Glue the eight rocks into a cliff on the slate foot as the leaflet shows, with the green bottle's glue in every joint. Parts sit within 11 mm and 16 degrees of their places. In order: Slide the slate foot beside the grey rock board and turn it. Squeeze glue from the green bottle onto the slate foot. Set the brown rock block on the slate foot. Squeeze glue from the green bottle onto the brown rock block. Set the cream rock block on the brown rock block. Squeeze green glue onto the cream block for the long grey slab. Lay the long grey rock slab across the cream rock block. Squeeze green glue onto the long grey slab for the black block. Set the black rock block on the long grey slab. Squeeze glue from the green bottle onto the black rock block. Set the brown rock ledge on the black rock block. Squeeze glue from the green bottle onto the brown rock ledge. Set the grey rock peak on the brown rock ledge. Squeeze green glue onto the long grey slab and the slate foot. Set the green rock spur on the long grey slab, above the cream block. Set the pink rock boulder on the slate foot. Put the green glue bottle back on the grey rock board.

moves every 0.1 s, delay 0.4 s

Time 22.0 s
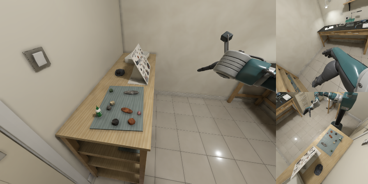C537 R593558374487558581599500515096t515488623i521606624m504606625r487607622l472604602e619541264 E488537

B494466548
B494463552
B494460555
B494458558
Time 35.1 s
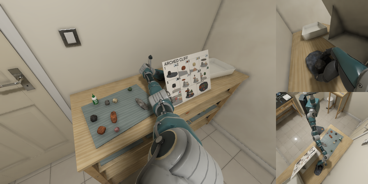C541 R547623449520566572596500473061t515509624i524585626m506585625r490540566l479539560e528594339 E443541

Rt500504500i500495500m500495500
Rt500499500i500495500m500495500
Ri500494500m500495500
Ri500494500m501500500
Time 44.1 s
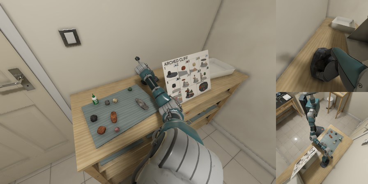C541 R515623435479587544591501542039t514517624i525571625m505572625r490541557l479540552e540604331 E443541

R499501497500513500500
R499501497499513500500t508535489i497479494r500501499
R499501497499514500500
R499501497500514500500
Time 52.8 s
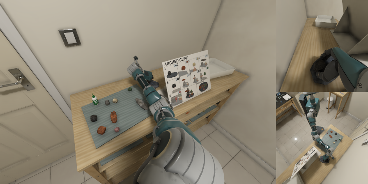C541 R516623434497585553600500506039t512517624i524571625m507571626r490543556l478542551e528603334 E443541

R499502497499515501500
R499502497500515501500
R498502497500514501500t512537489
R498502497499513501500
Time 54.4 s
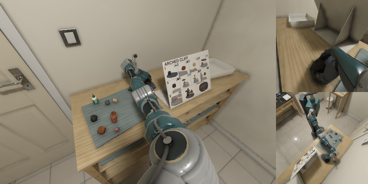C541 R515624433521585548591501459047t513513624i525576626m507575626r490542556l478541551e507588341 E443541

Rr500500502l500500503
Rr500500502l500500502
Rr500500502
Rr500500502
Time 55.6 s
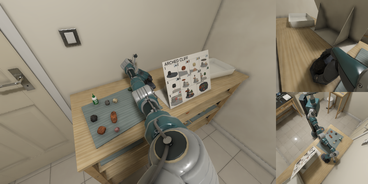C541 R515624433521585548591501459067t515506624i524588626m506587625r490540566l478539559e507588341 E443541

R500497498
R500493498e498488502
R501486497e498481502
R501479497e498475501
R500474497500500500500e498472502
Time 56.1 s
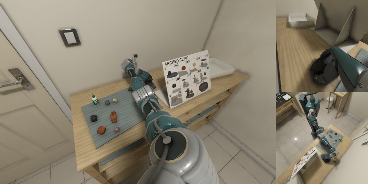C541 R515624433521585548591501459067t515506624i524588626m506587625r490540566l478539559e507589341 E443541

R500470497e499471502
R501470497e499472502
R501473498e498473502
R501477498e498475501
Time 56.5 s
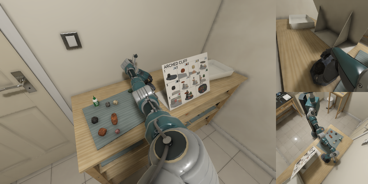C541 R515624433521585548591501459067t515506624i524588626m506587625r490540566l478539559e507589341 E443541

R501479497e498476501
R501478497e498475501
R501477497e498474501
R501476497e498473501
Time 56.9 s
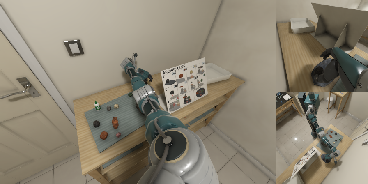C541 R515622433521585548591501459067t515506624i524588626m506587625r490540566l478539559e508588341 E443541

R501478497e498474501
R501483498e497474501
R500490497e497483502
hold
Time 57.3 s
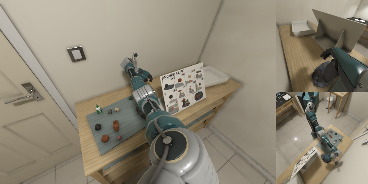C541 R515622433521585548591501459067t515506624i524588626m506587625r490540566l478539559e508588341 E443541

hold
R501498498
hold
hold
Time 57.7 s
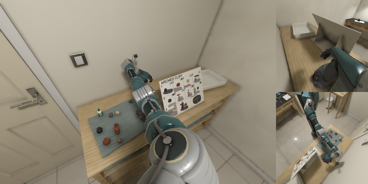C541 R515624433521585548591501458067t515506624i524588626m506587625r490540566l478539559e508588341 E443541

R502486497501495501500t500506500i500496500m500495500
R501476497503489503500
R493477496504483505500i500496500m500495500
R482486496505477506500t500503500i500496500m500497500
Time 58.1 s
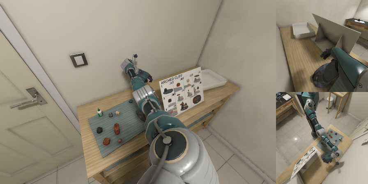C541 R515624433521585548591501459067t515506624i524588626m506587625r490540566l478539559e508588341 E443541

R473495496506474506500t501509500i500496500m500496500r500500499
R469501497506474506500t500501500i500499500m500499500r500501500
R467505498506474507500t500507500i500496500m500496500r500500499
R467507498506474507500t500497500i500499500m500501500r500500501
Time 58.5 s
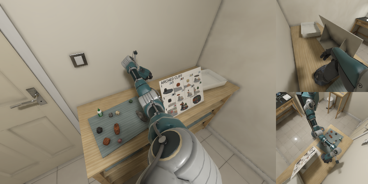C541 R512616432507584554597507477056t515511624i524583626m506582625r490540566l478539559e515595339 E443541

R467509497506474507500e516516487
R467509495507473507500t500496500i500501500e517514487
R468509493506473507500e517513486
R470509490506474507500e516512487
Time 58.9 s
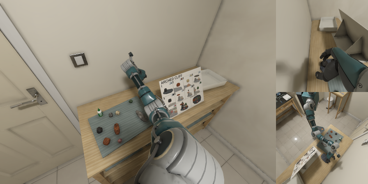C541 R497617432477578558597517517047t515517624i524579626m506579625r490540566l478539559e523605333 E443541

R472509486506474507500e518512486
R473510483506474507500e519510486
R475509480506474507500
R476509476506474508500
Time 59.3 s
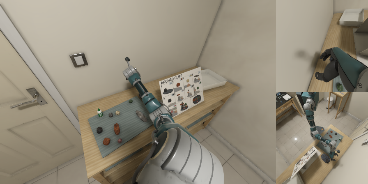C541 R482622430448570549581522554052t515513624i524580626m506581625r490540566l478539559e529612327 E443541

R478509473506473508500
R480510470506473507500
R481510466506474507500
R481510463506474507500
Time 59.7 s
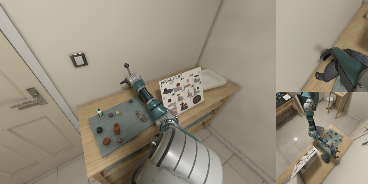C541 R469626422426560530552523582052t515513624i524580626m506581625r490540566l478539559e537616321 E443541

R481512462506473507500
R481514463506473507500
R480517463505474506500
R479520464505474506500
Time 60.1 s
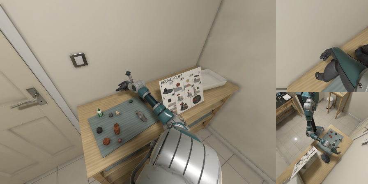C541 R460630407413549503514519597052t515513624i524580626m506581625r490540566l478539559e547618316 E443541

R477524466506474507500
R476526469506476507500
R479523477504482505500
R486518485503488503500
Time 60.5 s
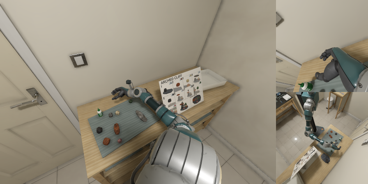C541 R451636391414542473475511596052t515513624i524580626m506581625r490540566l478539559e551617315 E443541

R494510492
R498503496
hold
hold
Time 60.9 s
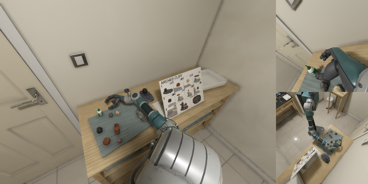C541 R443647379422538450446501584052t515513624i524580626m506581625r490540566l478539559e539623313 E443541

hold
hold
hold
R500499500
hold
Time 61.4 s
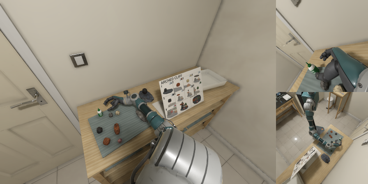C541 R441648378423538448444500583052t515513624i524580626m506581625r490540566l478539559e536624313 E443541

hold
R501499498
hold
R496501495t500504500i500496500m500495500
R488505490t500506500i500497500m500498500r500500499
R481510486t500502500
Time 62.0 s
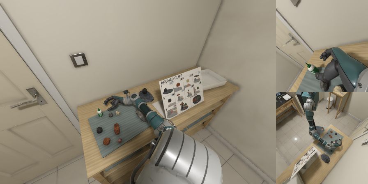C541 R441648378423538448444500583052t515513624i524580626m506581625r490540566l478539559e536624313 E443541

R478513484t500502500i500498500m500499500
R479511484t500508499i500495499m500495499r500500498l501500499
R482505487t500501500i500499500m500499500r500500501l501500500
R488501491m500499500r500500501
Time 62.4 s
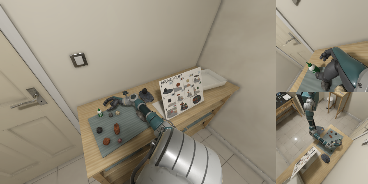C541 R439650376423538448444500583046t515516624i524577626m506578625r490540566l478539559e535624312 E443541

R495500495
hold
Rt500499500
Rt500505500i500494500m500496500
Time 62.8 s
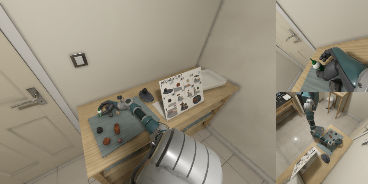C541 R431654370423538448444500583038t515522624i524574625m506575625r490540565l479539559e530627309 E443541

hold
Ri500494500m500496500
Rt500504500i500494500m500496500
Rt500504500i500494500m500496500
Rt500504500i500494500m500496500
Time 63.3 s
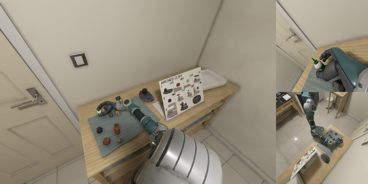C541 R429654370423538448444500583041t515519624i524574626m506575625r490540566l479539559e529628309 E443541

Rt500499500i500499499m500496500
Rm500496500
Rm500496500
Rt500506499i500497500m501500500
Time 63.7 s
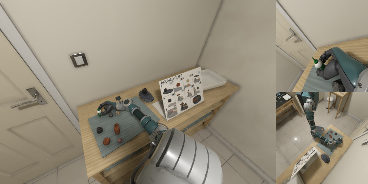C541 R429654370423538448444500583029t515524624i524567626m506569625r490540566l479539559e529628309 E443541

Rt501514497i499493499m500498499r500500498l500500498
Rt501520495i499491498m500495497r500500497
Ri499490497m499493497l500500497
Ri499489497m500492497r500500497
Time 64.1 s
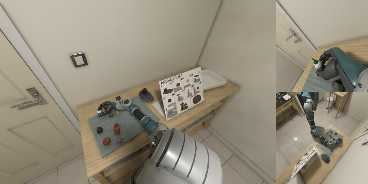C541 R429654370423538448444500583028t515522625i524566625m506565625r490540566l479539559e529628309 E443541

Rt502517496i498489497r500500497l501500498
Rr500500497l501501498
Ri498490497r500500497l500501498
R501492499500500499500
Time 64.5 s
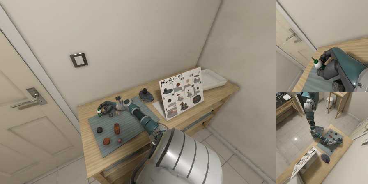C541 R429654370423538448444500583025t515526624i524565626m506566625r490540564l479539557e529628309 E443541

R501480500501500498500r500501497l500500498
R509476509503501492500
R522482523506502483500l500501498
R532487535508503476500
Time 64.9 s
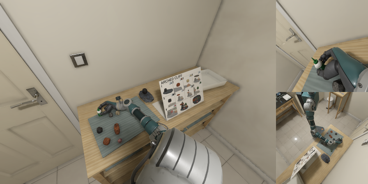C541 R429654370423538448444500583025t515525624i524565625m507565625r490540560l479540554e529628309 E443541

R535491539508503474500r499501499l500501499
R535493539508503473500
R535494539508503473500
R535494538509503473500t503518495r500501499
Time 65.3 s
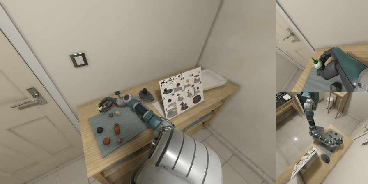C541 R434647375428550451446504584025t515525624i524565625m507565625r490541558l479541552e537622316 E443541

R536495535509503473500
R537495531509504473500
R537496527509504473500
R537497522508503473500
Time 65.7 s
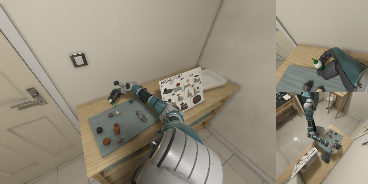C541 R450646393452579462453514587025t515525624i524565625m507565625r490542557l478542551e542606329 E443541

R537497517508503473500
R537497513509503473500
R538498509509503473500
R538499504508503474500
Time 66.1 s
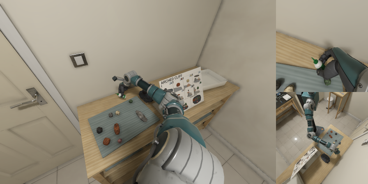C541 R467645408486596475465518592024t515525624i524565625m507565625r490542556l478542551e540595336 E443541

R539499500508503474500
R540499496509503473500
R540501493509504473500
R542502493508504473500
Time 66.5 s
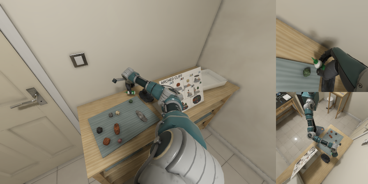C541 R484644415524596487477518595024t515525624i524565625m507565625r490542556l478542551e539590339 E443541

R544502494508503473500
R546503496508503474500
R548506498507503475500
R543507502506503480500
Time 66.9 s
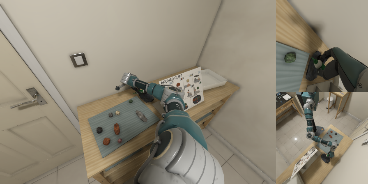C541 R503644415558581497488512599024t515525624i524565625m507565625r490542556l478542551e541588339 E443541

R533506504504502487500
R520503503502501493500
R508501500
R502500499
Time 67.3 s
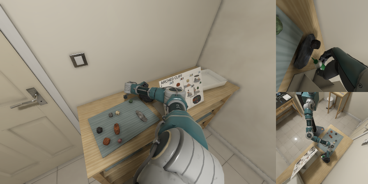C541 R523645415585553502496504600024t516525624i524565625m507565625r490542556l478542551e544589338 E443541

hold
hold
R499500499
R499502499500499500500
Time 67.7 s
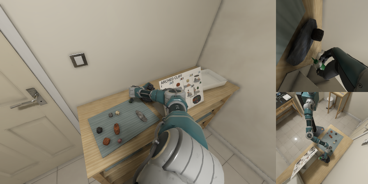C541 R533646416591542502498500600024t516525624i524565625m507565625r490542556l478542551e544590337 E443541

R500504499
R500505499501499500500
R500504500
R500504500500499500500
R500504500
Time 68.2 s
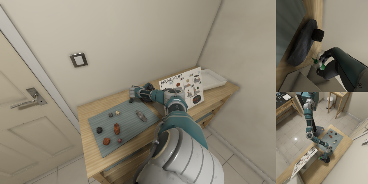C541 R533647417591542502498500600024t516525624i524565625m507565625r490542556l478542551e544591337 E443541

R500504499500499500500
R499504500
R500504500
R500504499
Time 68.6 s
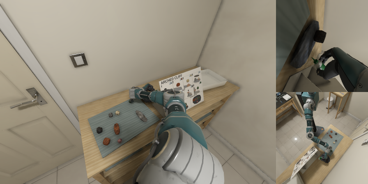C541 R533649417591542503496500600024t516525624i524565625m507565625r490542556l478542551e543592337 E443541

R500503499
R500503499
R500503498
R500503498
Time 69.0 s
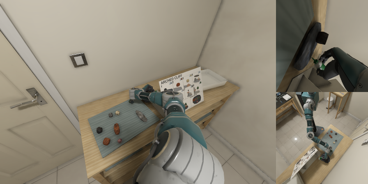C541 R533652418591542504495500600024t516525624i524565625m507565625r490542556l478542551e542593337 E443541

R500503498t502517496i499489497m499494498r500501500
hold
R500497499
R501494499
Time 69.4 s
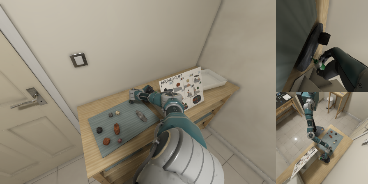C541 R533654418591542504496500600024t516525624i524565625m507565625r490542556l478542551e541595336 E443541

R501493498
R501493498
R500492499
R500492499
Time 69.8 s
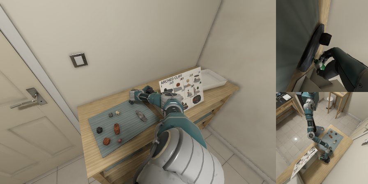C541 R532654418591542504495500600024t515525624i524565625m506565625r490543556l478542551e540595336 E443541

R500493498
R501495498
R501497498
hold
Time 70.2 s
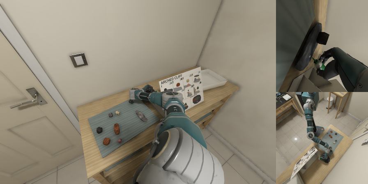C541 R533652418591542504495500600024t515525624i525565626m506565625r490543556l478542551e542594336 E443541

hold
R494491497501500506500e504491503
R486484495503501513500
R474483493505502520500
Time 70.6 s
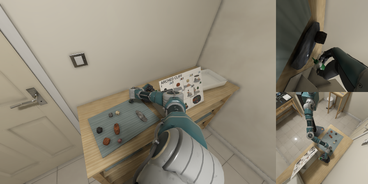C541 R533650418591542504495500600024t515525624i525565626m506565625r490543556l478542551e543593337 E443541

R464489490506503525500
R459492489506504528500
R459492489506504529500
R460492489507503529500
